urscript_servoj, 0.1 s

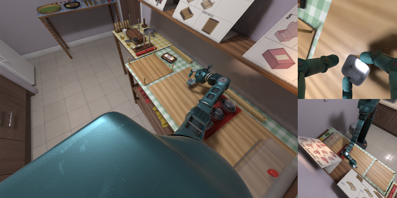R joints -6 48 53 70 -73 107, 670 236 73, 16 55 -82, -22 -79 -57, 44, tips 0 -25 149, 29 17 152, -28 16 152. Torso joints 532. Base. Head 49 59. Camera 75 52 651, 34 39 -85, 75 -66 0
servoj([-0.0969, 0.8380, 0.9303, 1.2281, -1.2712, 1.8702])
rq_move(179)
set_thumb([0.000, -0.025, 0.149])
set_index([0.029, 0.017, 0.152])
set_middle([-0.028, 0.016, 0.152])
set_torso([0.532])
set_base([0.000, 0.000, 0.0000])
set_head([0.8516, 1.0249])

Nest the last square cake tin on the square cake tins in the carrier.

servoj([-0.0298, 0.7233, 1.1986, 1.2162, -1.3850, 1.9963])
rq_move(204)
set_thumb([0.000, -0.025, 0.150])
set_index([0.018, 0.011, 0.148])
set_middle([-0.017, 0.010, 0.148])
set_base([0.000, 0.000, 0.0002])
set_head([0.8498, 1.0249])
